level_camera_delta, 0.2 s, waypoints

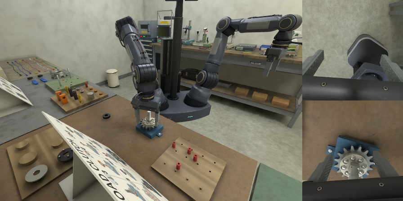R -23 394 507, 0 100 0, -94 0 33, 77. L 620 242 724, 0 100 0, -79 0 -61, 110. Base. Camera 464, -1 49 87, 100 1 0

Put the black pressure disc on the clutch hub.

R500496500500500500500 L500500500 B500500500
